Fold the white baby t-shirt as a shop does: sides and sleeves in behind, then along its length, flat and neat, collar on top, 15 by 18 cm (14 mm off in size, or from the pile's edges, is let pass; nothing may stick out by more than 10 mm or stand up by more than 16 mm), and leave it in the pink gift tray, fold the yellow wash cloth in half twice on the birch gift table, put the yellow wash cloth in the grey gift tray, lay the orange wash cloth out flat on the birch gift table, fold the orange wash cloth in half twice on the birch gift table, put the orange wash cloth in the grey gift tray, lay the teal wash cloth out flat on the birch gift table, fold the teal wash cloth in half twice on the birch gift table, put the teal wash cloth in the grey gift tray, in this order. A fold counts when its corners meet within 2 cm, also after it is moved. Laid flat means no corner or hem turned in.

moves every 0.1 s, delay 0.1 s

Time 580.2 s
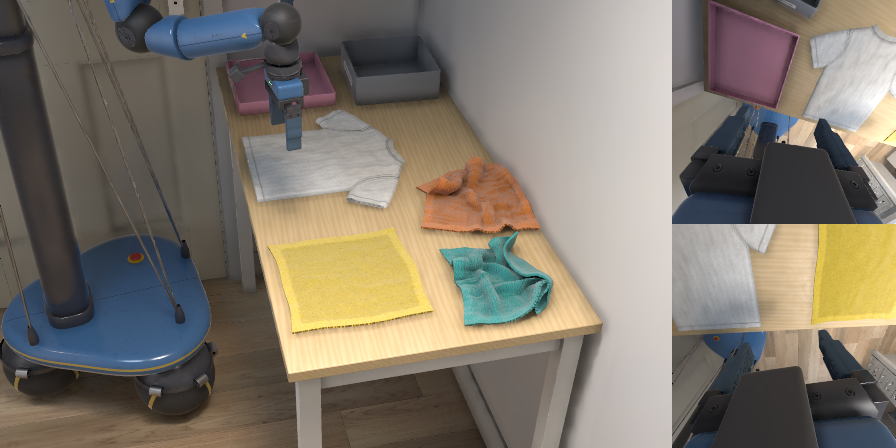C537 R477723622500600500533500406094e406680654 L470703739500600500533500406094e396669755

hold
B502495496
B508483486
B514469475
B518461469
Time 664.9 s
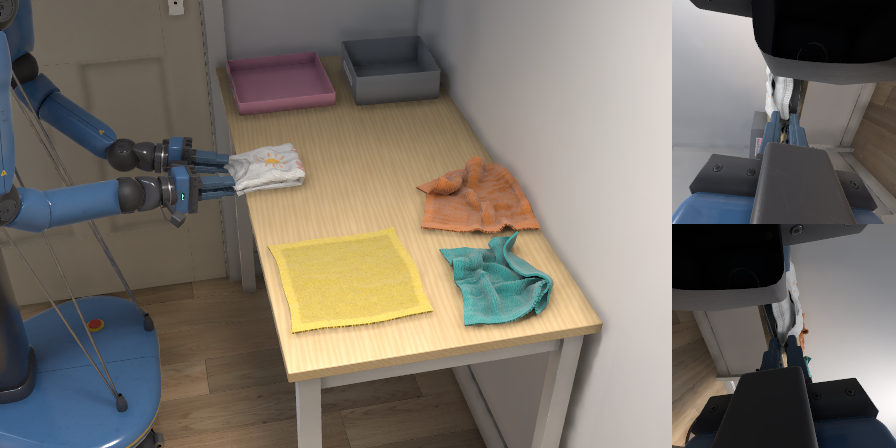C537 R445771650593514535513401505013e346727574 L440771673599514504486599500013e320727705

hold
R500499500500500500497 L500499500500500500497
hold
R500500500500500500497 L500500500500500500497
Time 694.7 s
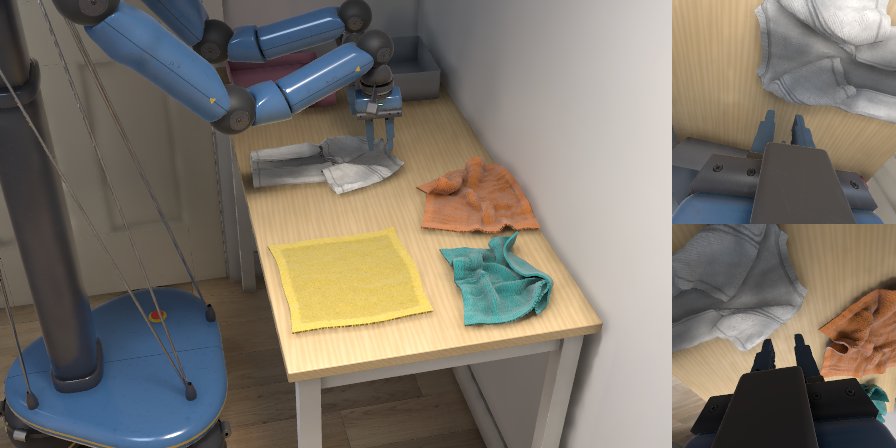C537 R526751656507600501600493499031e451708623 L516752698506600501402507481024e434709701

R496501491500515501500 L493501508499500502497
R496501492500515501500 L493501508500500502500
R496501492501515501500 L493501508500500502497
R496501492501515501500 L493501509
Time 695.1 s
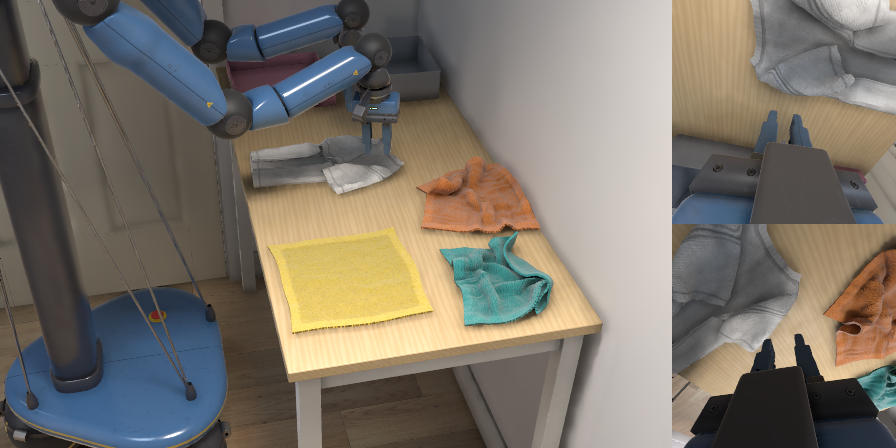C537 R524752653506600500597494476031e449710621 L513752702503600501402503481018e433710703

R496501493500515501500 L494500508500500502497
R496501494500514501500 L494500508
R496501494500514501500 L495500507500500501497
R496501494501515501500 L495501505
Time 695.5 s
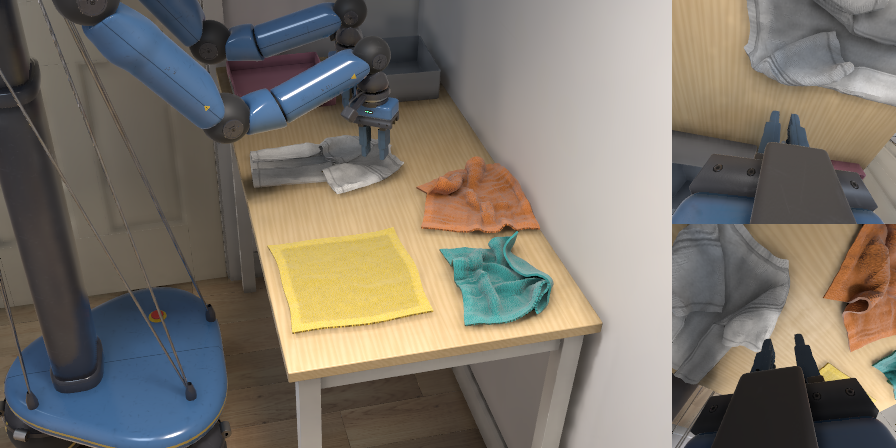C537 R522752649505600499588496452031e448711619 L510752706501600500402501481012e432711705

R496501494501515501500 L497500503500500501497
R496502495500515501500 L498500502
R496502495500515501500 L499500501500500500497
R496501495501515501500
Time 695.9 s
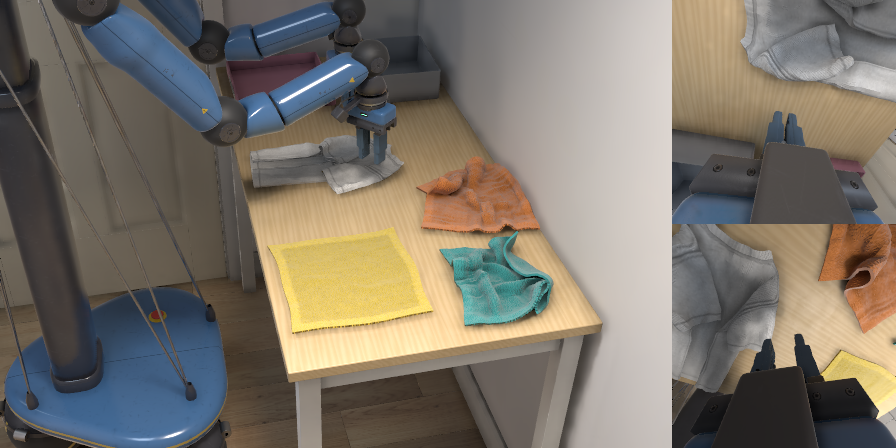C537 R520753647503600499574497433031e447712618 L510753707500600500402500481000e431711705

R496501496501515501500 L500499500500500500507
R496502497500515501500
R496502497500515501500
R496502497500515501500
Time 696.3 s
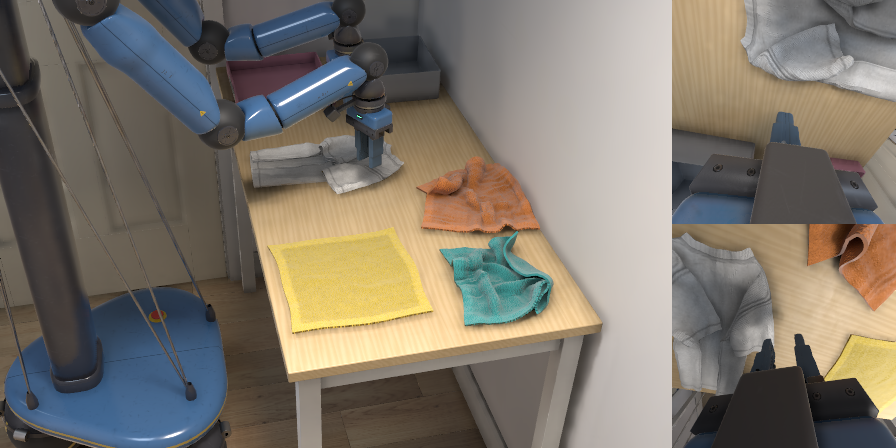C537 R519754646501600499559499419031e446713617 L510752707500600500402500481000e432711705

R496502498501515501500
R496501498501514501500
R496501499500514500500
R496502499500515500500
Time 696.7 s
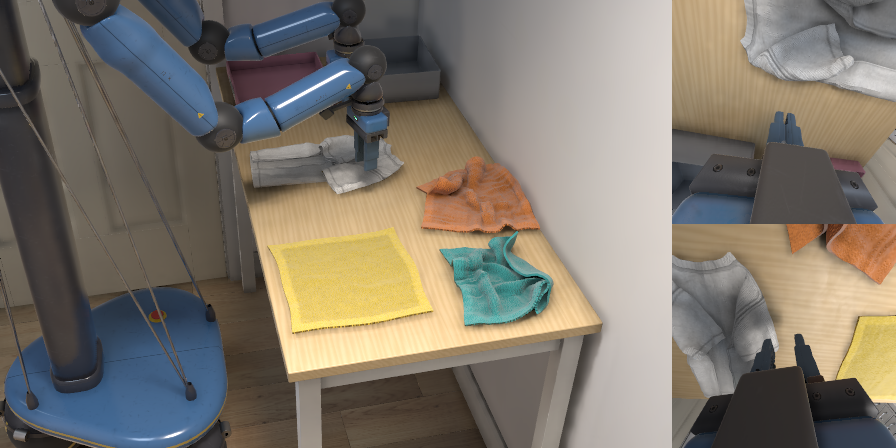C537 R517755645500600500540500408031e445714616 L510752707500600500402500481004e432711705

R495502500500515500500
R495502500500515500500
R495502500500515500500
R495502500500515500500
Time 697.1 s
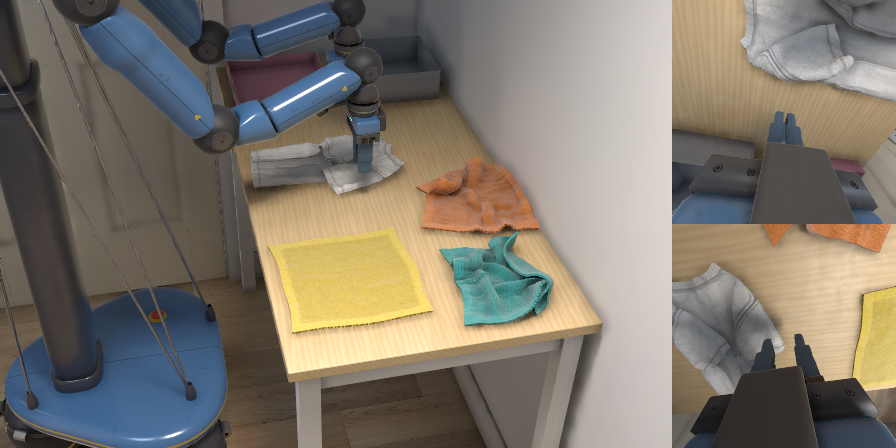C537 R515756645500600500517500401031e443715616 L510752707500600500402500481004e432711705

R495502501500515500500
R495502501500515500500
R495502501500515500500
R495503501501515500500
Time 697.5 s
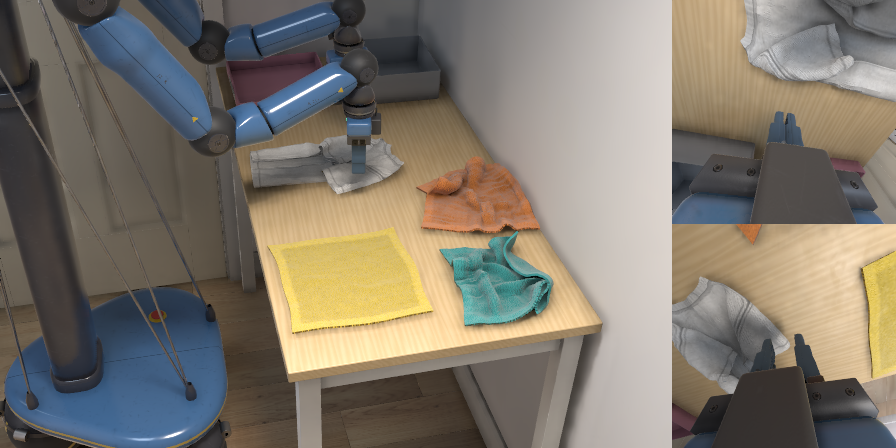C537 R513757645500600500491500400031e441716616 L510752707500600500402500481004e432711705

R496503502501515500500
R496503502500515500500
R495503502500515500500
R495504502500515500500
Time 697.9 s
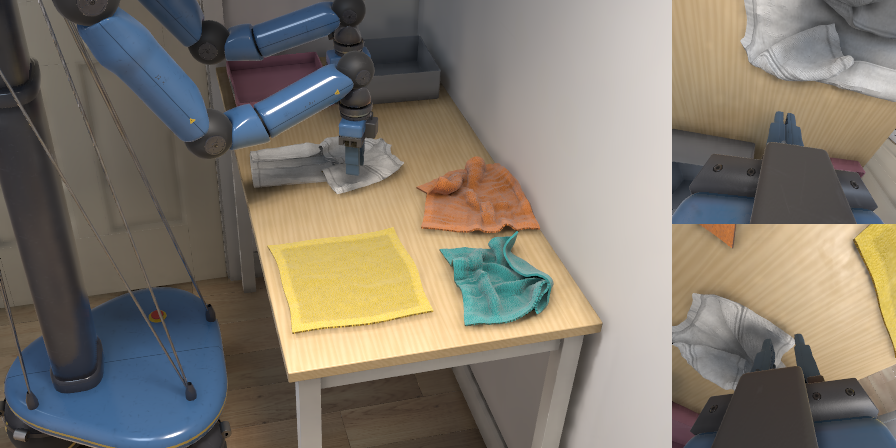C537 R511758646500600500468500405031e439717615 L510752707500600500402500481004e432711705

R496505502500515500500
R496505503500515500500
R496505503500514500500
R497505503500514500500
